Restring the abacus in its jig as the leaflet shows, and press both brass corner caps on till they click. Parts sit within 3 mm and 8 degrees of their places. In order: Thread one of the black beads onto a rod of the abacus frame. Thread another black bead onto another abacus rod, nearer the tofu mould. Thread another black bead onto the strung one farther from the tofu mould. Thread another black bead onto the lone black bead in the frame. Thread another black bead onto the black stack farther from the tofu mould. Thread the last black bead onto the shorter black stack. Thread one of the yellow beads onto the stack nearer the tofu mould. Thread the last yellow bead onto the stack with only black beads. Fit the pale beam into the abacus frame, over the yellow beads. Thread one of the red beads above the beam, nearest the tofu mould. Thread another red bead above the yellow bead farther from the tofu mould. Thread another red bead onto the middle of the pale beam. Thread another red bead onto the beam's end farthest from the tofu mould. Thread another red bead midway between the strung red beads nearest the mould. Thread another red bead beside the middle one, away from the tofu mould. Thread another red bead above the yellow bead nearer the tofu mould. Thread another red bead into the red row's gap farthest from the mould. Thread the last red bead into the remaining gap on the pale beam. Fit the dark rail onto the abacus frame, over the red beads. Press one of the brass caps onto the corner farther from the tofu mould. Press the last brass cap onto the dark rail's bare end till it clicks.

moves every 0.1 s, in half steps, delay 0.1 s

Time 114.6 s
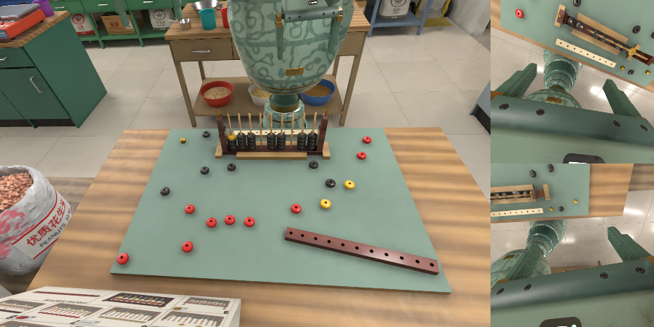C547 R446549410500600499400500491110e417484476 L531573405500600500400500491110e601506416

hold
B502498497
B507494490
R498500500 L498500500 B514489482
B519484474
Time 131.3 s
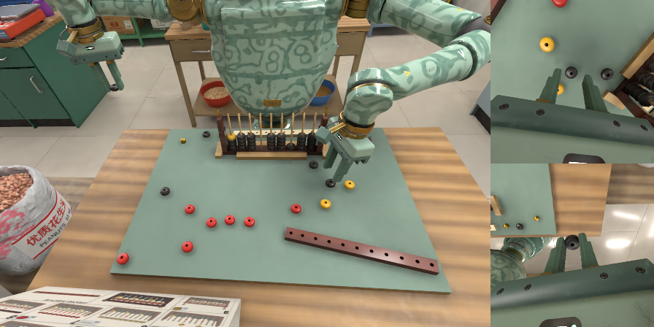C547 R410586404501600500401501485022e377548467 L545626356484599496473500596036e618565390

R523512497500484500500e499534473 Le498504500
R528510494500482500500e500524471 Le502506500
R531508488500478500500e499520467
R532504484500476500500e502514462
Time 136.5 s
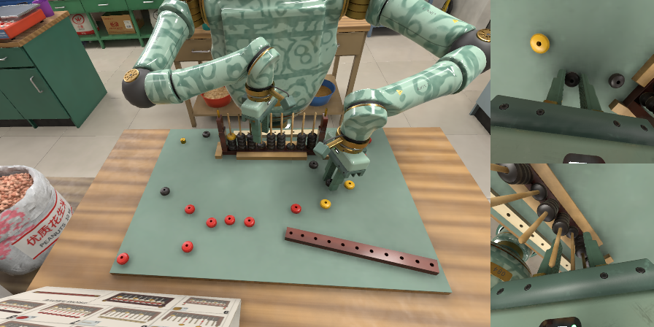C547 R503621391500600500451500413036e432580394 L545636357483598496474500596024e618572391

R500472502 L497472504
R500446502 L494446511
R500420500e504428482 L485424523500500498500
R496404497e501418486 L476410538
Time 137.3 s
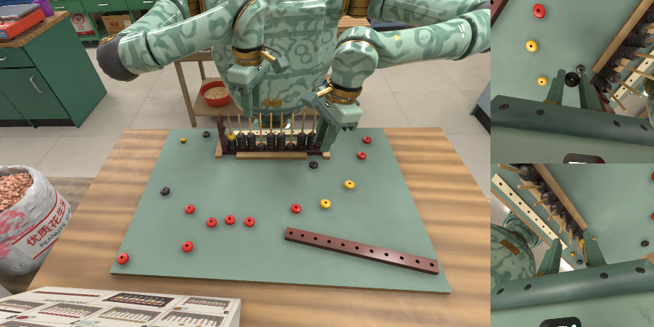C547 R494595386502600498452500412036e423560393 L536607369483598495473501596024e615554387

R407510454497496493500e423540547 L452432572
R409526457497496495500e433554549 L449446577
R410540459497496495500e442558553 L452468572
R414548460497496495500e452562555 L462488557
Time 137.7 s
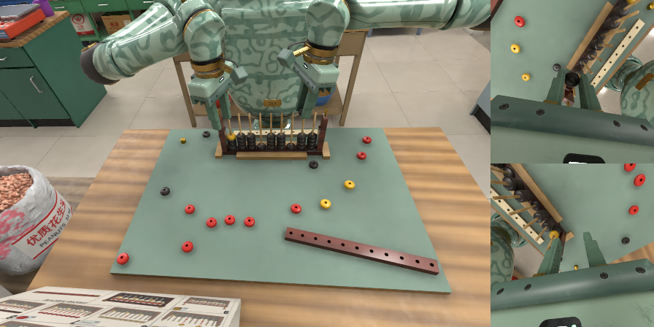C547 R477599377507600497454500411036e411567401 L527596382484598495473501596024e609545385

R416552460496498497500e462564553 L477498534
R418556461496498497500
R420558461497498495500
R420558461497496495500
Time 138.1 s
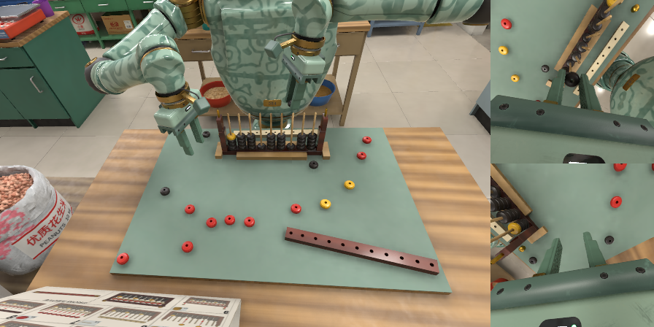C547 R460610368510599496456501410036e402580412 L522596388483598495473500596024e603541383

R420558461495496495500 L500500502
R424556462495498495500e501550537
R435548468496498497500e507542526
R450538475
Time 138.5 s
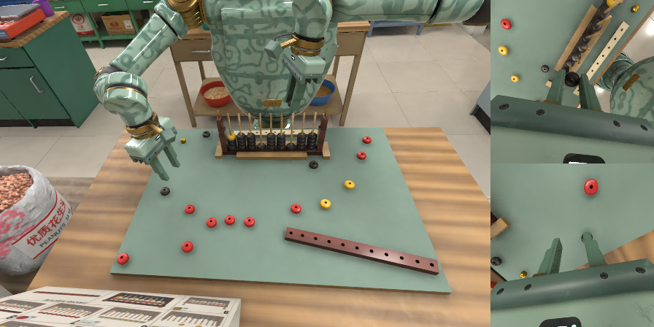C547 R442622359515599494458501409036e400592422 L522596388483598495473500596024e603541383

R474522486498500500500
R493508496
hold
hold
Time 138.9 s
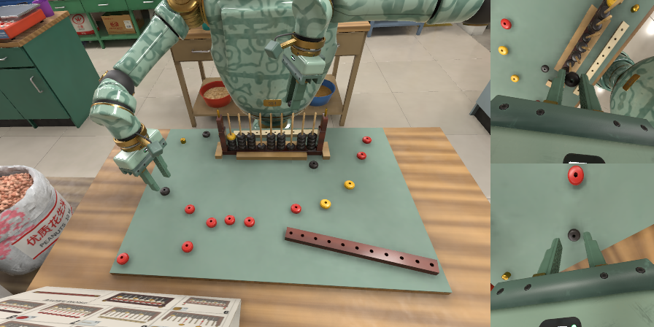C547 R438625357516598493458500409036e400594423 L522596388483598495473500596024e603541383

hold
hold
L502514502
R500500500 L504526503
R500508500 L504530501
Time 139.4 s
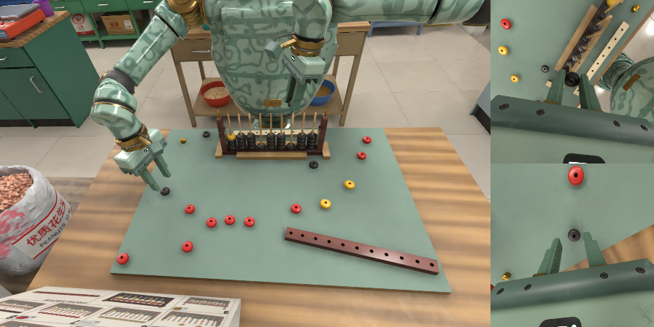C547 R438625357516599493458500409036e400594423 L522598388483599496473500596024e603543383

R500518500 L502528500
R498522500 L500540502
R498524498 L500554502
R500526498 L500570500
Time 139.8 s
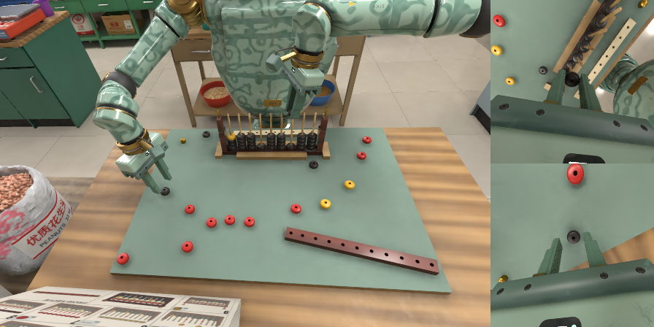C547 R438628357516599493458500409036e401596424 L523604388483599496473500596024e603547382

R502530500 L500574500
R500524502 L500560502
R500514502500500500464 L500538502500500500512
R500506502
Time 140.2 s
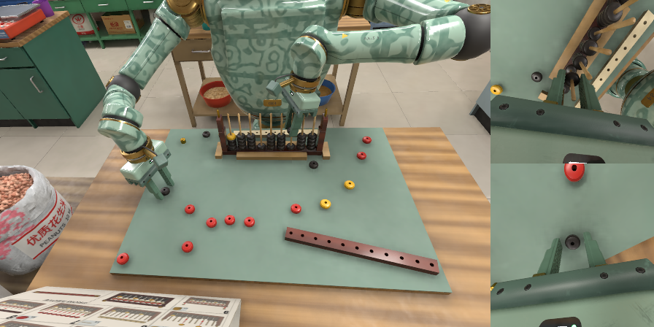C547 R438634356516599493458500409036e403599425 L523620388484599496473500596024e603559381

R500500500
R500498500
R502494502 L500494500
R513476507 L500470500
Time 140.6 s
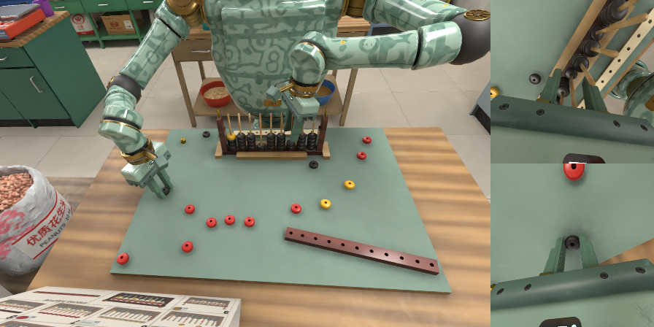C547 R438635356516599493458500409024e403599425 L523621388484599496473500596036e603559381

R528452514 L502440500
R552436525 L502412500e505442503
R570430535 L502400500500502500500
R580428539e500464469 L505414495499514504500
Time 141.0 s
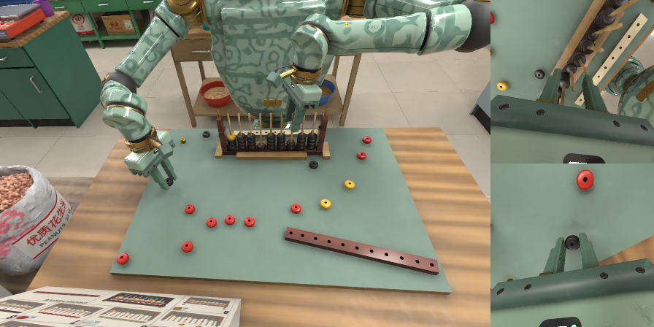C547 R444627359515599492458500409024e401595423 L523609388483599496473500596036e603551382

R584428540 L511440488499526506500
R586430540 L516468483498534508500
R586432540500500498500 L516484481500536510500
R587436543 L514490480500538510500
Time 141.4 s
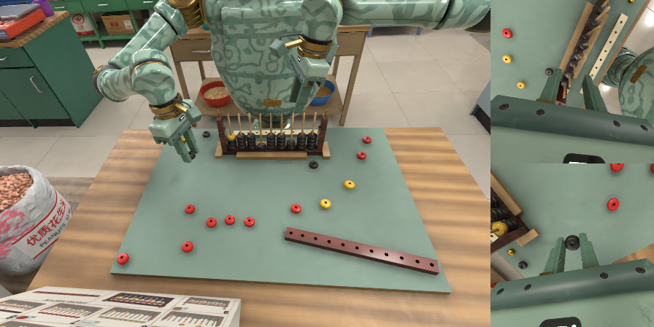C547 R461612368515599493458500409024e402586416 L525596386479598498489500599036e608546384

R589438543 L514492480500538508500
R595446546e547450440 L516494483500538508500
R599456547e559458441 L518496483502538511500
R602468550e567464444 L518500483502538509500
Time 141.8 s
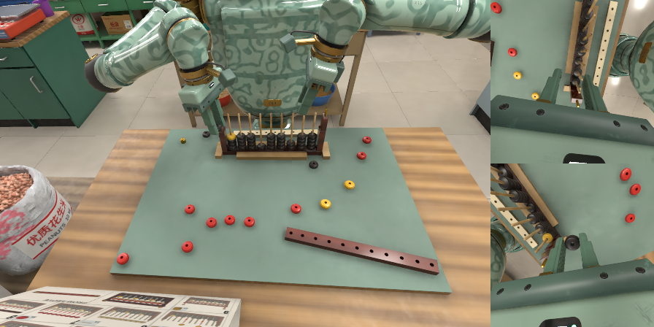C547 R482598379515599492458500409024e412572401 L529594381472596506521500598036e615553387

R600480549500500500500e574468448 L516506483502538509500
R587490543 L516516483504536509500
R568498535 L518528483504536509500
R539500520 L518546483505538507500
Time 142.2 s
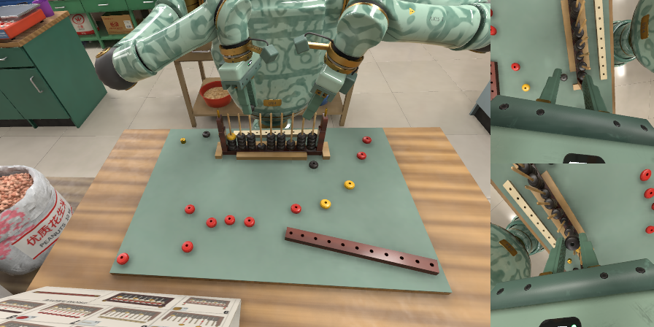C547 R501595389515599492458499409024e426566393 L533596377468593517547500588036e617560389

R514500509 L517566485505536507500
L513588488503530507500
L510602490501522504500
L507594495502512502500
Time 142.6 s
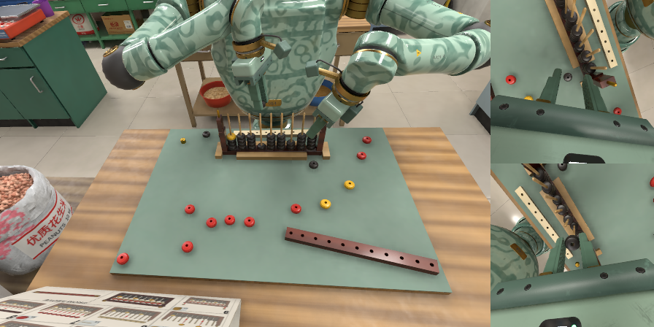C547 R504595390515599493458500409024e427566392 L536609375469591527566500575036e617569390

L502572498500504500500
L500540500
L500514500498500500500
hold
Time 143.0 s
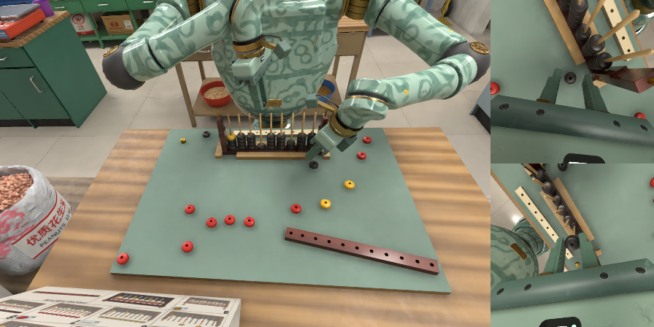C547 R504595390515599493458500409024e427566392 L537625374470591530570499571036e616579392

hold
hold
hold
L500498502
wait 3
R498512502
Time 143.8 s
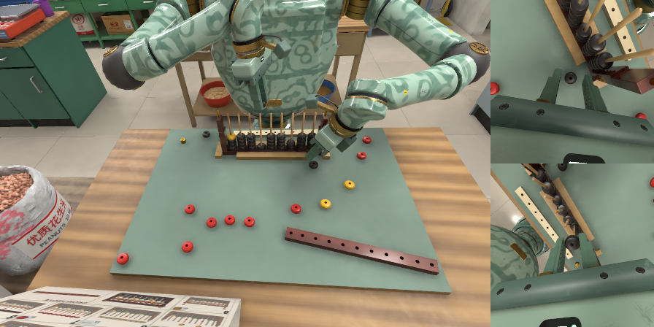C547 R504595390515599493458500409024e427566392 L537625374470591529570500571036e616579392

R496526501
R496530501 L500510502
R500528502e501532506 L500520502
R502538502e502542509 L502526502
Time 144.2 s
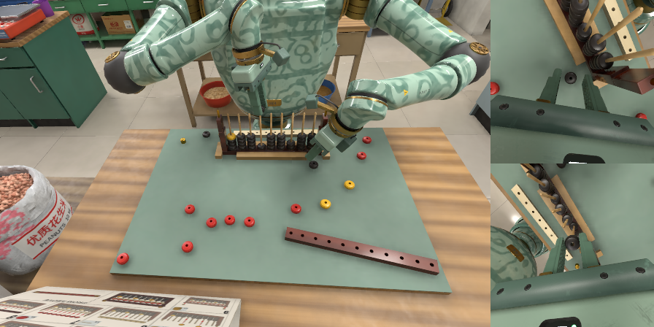C547 R503599390515599493458500409024e427570393 L537626374470591529570500571036e616579392

R500554502e499556516 L502526502
R500570502e497570524 L500528502
R500576502e500574529 L500530502
R500560502 L500524502
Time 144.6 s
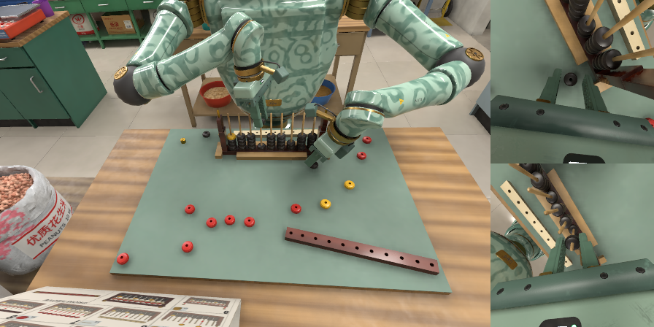C547 R503611390516599493458500409024e427581396 L537632374470591529570500571036e616582393

R500538502498500500512 L500514500500500500464
R500516502
hold
hold
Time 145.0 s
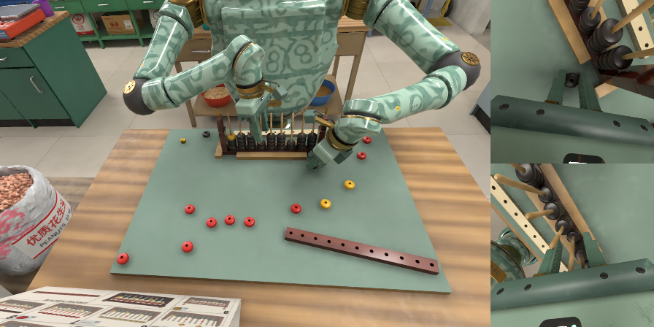C547 R503620390516598492458500409036e427590400 L537635374470591530570500571022e616584394

R500494500 L500494502
R500472500 L500470502
R500444500 L500442502500498500500
R500414500e503424468 L497414505500492500500
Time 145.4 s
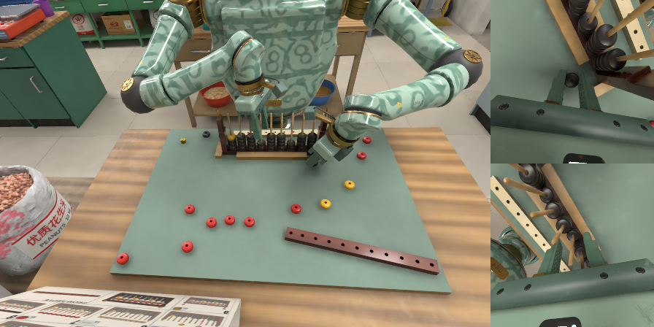C547 R503616390516598492458500409036e426588399 L537631375470591529570500571022e616583393

R497400504500498500500e500414471 L492396511500484500500
R481408512501488496500 L485392515502476500500
R461426522499476494500 L479398520502468500500
R445448529498468491500 L477414524502464500500
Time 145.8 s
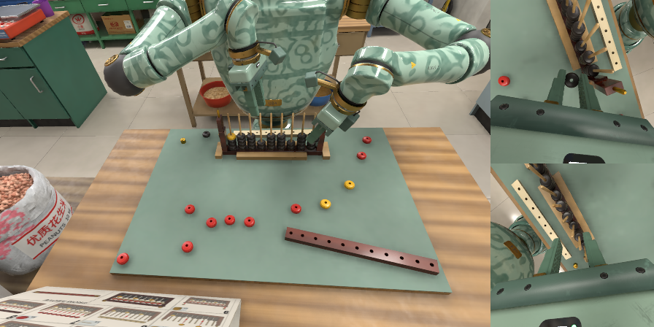C547 R501597392518598493463500407036e425572394 L535610377466591525559500581022e618572391

R441460531498464489500 L477430524502462500500
R442468533498464489500e438516542 L477448524502462500500
R442472535500462490500e441518547 L477462524500462500500
R440476534500462490500e440516553 L477474522500462500500
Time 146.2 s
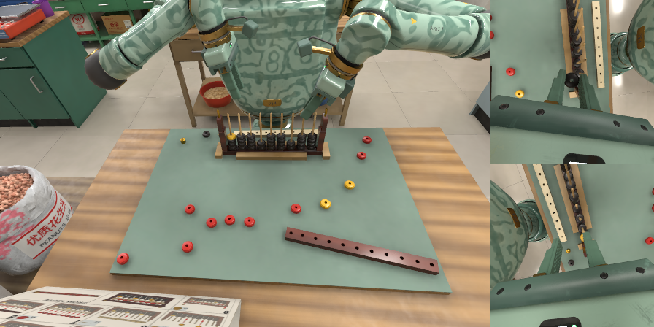C547 R488589398527596496488499401036e412570401 L529597381461591514534500594022e619562390

R438480534500464490500e441514557 L479484522500462500500
R437494536502464490500e439512567 L479496524502462500500
R439510536504464491500e439518577 L479502522502462500500
R442538535504464491500e447542587 L482504519500468500500
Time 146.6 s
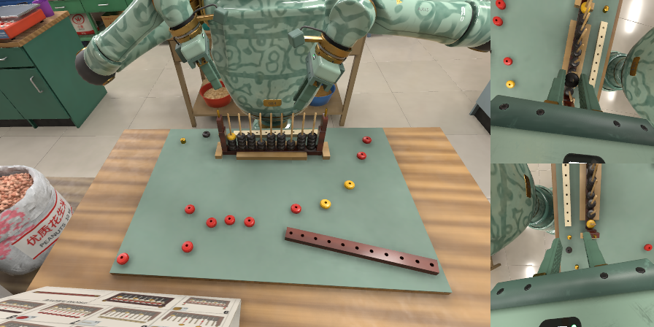C547 R473587406535594506518500402036e395574417 L524594386458591501502499600022e618556389

R444564533504466491500e460562596 L487504516500476500500
R451588529504472493500e473572599 L492504509500486502500
R463600523501478494500e489572594
R474606517501484496500e505574585 L502500500500500500500
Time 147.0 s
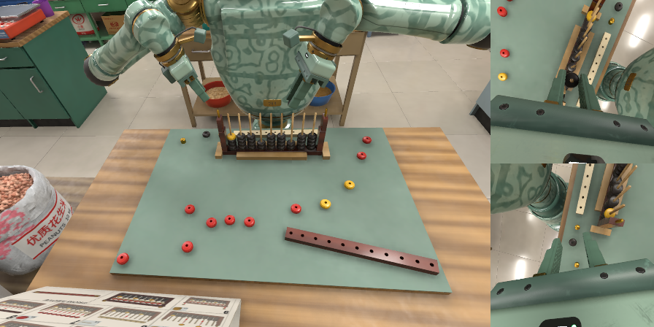C547 R464601411538591515536500407036e390585432 L522595388458590496491500600022e616555388

R481606512502490500500e517570575
R488594508502494502500e523560558
R495572505e522548541
R499540504
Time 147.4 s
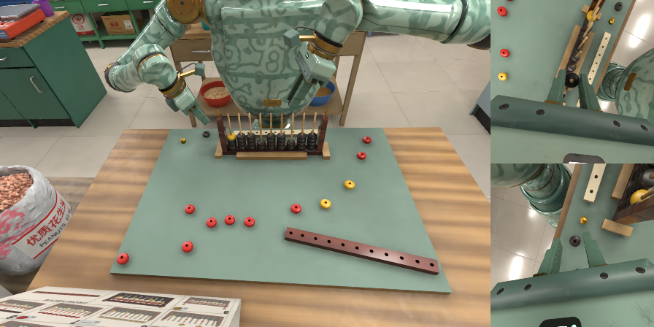C547 R461621413538590519543500410036e392599448 L522595388458591496491500600022e617555388

R500514502
hold
R500500500
L500502502
L500512502
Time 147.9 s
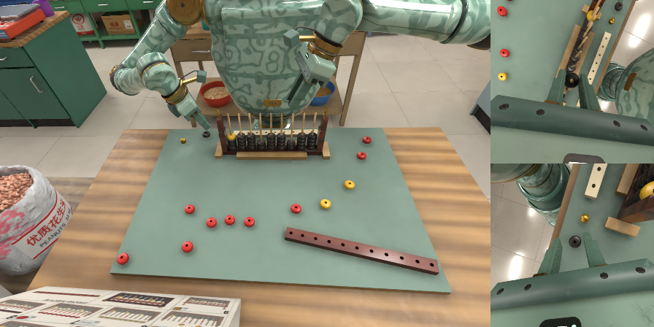C547 R461624413538591518543500410036e394603451 L522595388458591496491500600022e616555388

L502524502
R500510500 L502526500
R500520500 L502526500
R502524502 L500536500
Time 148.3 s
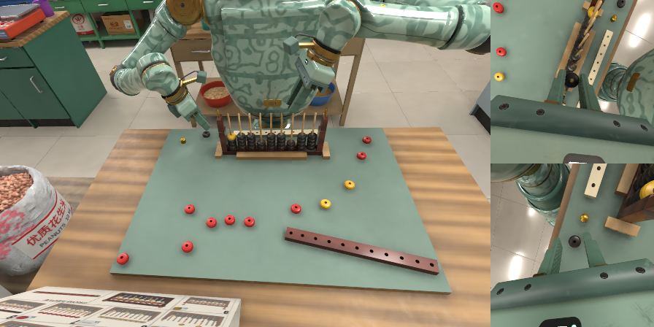C547 R460625413538591518543500410036e394603452 L522599388458591496491500600022e617558388

R500526502 L500548500
R500528500 L500560502e501550506
R500530500 L500562502
R500524500 L500552502
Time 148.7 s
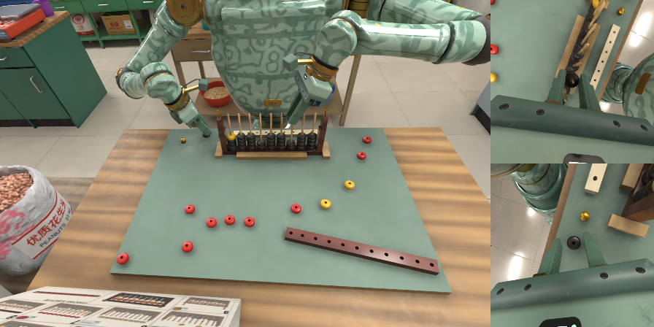C547 R461631413538591518543500410036e396607455 L522609388458591496491500600022e617566389

R500516502498500500464 L500536502500500500514
L500516500
R500500500500500500500
R500498500
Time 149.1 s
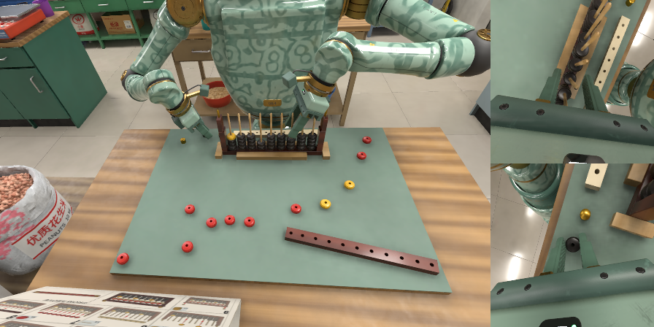C547 R461635413538591518543500410023e398610457 L522617388458591497491500600036e617572390

R500494500 L500494500
R504470499500502500500e491488484 L500472502
R511444494500504500500e481472461 L500446502
R525420487500510500500e479460436 L500422500
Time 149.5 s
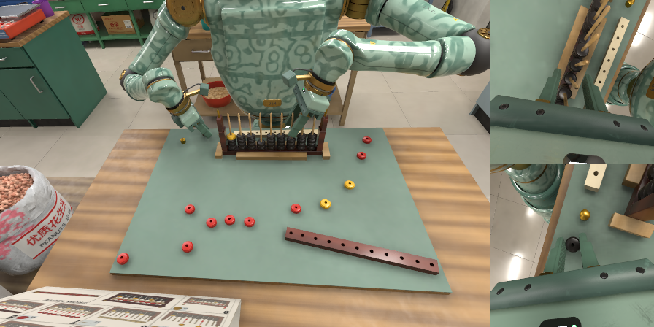C547 R461630413538591517542500409023e396606453 L522613388458591496491500600036e617568389

R539406479500518498500e485454415 L503408495500498498500
R551400472500524498500e496452401 L511418468501496494500
R558404467500528498500e510450394 L520446435500494490500
R567412463500530498500e527452391 L526488414500492488500
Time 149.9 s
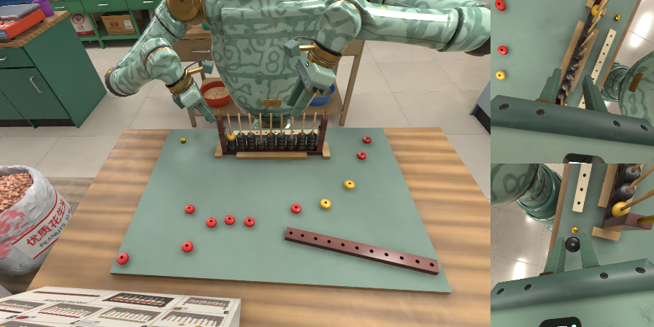C547 R470611408540591512529500404023e396596433 L524596384461592496489500599036e617555388

R576422461500534498500e541454390 L529524410501490486500
R581438455500536498500e554458397 L528550412501490486500
R583454454498538498500e561466411 L527562418501490486500
R585472454498540498500e569476424 L526570422500490488500
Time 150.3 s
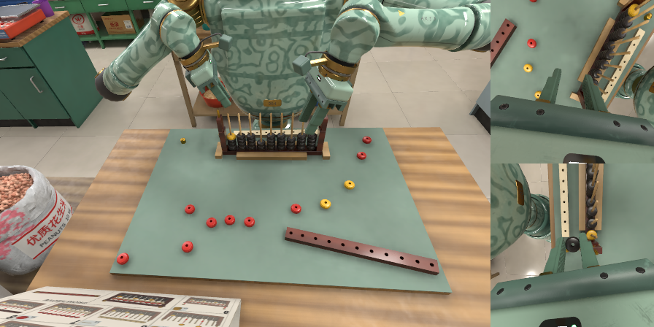C547 R483598401542591504508500400023e403588416 L529600367469595495483500599036e616557387

R582486458498538500500e571484435 L526574426500492488500
R571496464498532500500 L526576426500492488500
R555500471498526498500 L523574427500492488500
R530502484498516498500 L518562441500492490500
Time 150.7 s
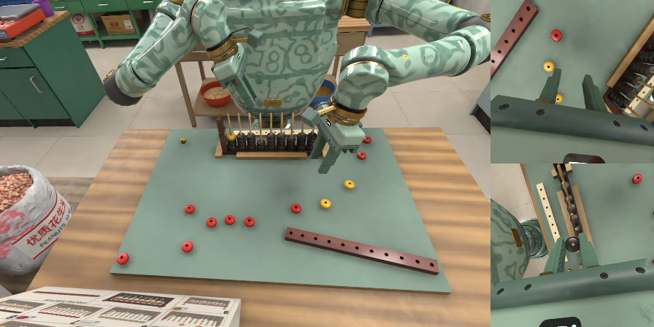C547 R500594393541591492482500402023e417584402 L535615351478597496477499597036e612564386

R511500494 L514548454500494492500
L509526475
L504512493
hold
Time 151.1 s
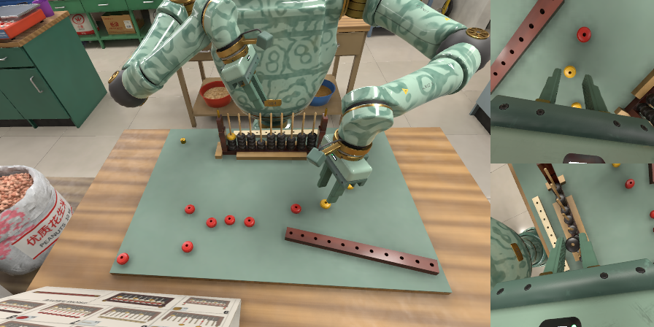C547 R504594390541591489475500403023e420583400 L538625341483599496473499596036e607568384

hold
R500514502
R500528502
R500530502 L500510500
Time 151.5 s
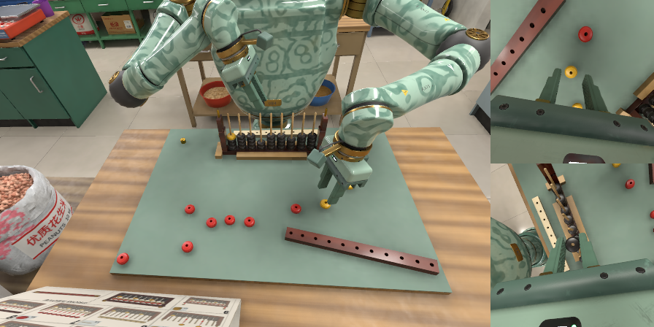C547 R504596390541591489475500403023e420586401 L539626341483599495473500596036e607569384

R500526500 L500520500
R500534500e505538517 L500524502
R500546502e507550526 L502526502
R502558502e505556534 L502528502
